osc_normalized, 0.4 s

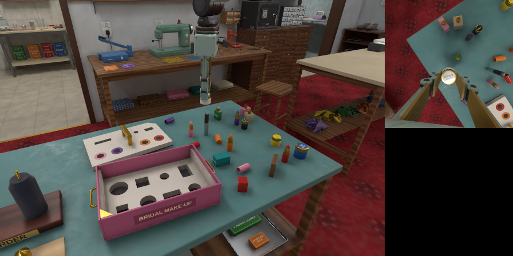R 1024 250 116, 1 -1 -100, -77 63 -1, 46. Camera 228 739 478, 76 -41 -50, -47 -88 0

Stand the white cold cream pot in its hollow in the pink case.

[-0.329, 0.486, 0.065, 0.002, -0.005, 0.155, 0.56]
